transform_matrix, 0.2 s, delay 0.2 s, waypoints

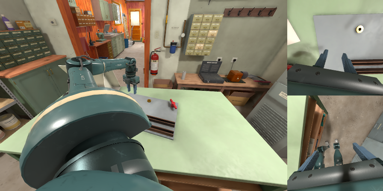R 379 -171 1079, 0 0 -100, 0 -100 0, 110. L 287 682 976, 0 0 -100, 48 -88 0, 45. Base. Head 63 35. Camera 69 78 1389, 37 72 -58, 89 -46 0
right matrix: 1.000 0.000 0.001 0.379 0.000 -1.000 0.000 -0.171 0.001 0.000 -1.000 1.079; gripper: 0.110
left matrix: 0.879 0.477 -0.001 0.287 0.477 -0.879 -0.005 0.682 -0.003 0.004 -1.000 0.976; gripper: 0.045
base: 0.000 0.000 0.000
head: 1.095 0.618

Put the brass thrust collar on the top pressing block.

right matrix: 1.000 0.000 0.000 0.379 0.000 -1.000 0.000 -0.171 0.000 0.000 -1.000 1.079
left matrix: 0.877 0.480 0.006 0.383 0.480 -0.877 -0.003 0.656 0.004 0.006 -1.000 0.937
head: 1.084 0.617
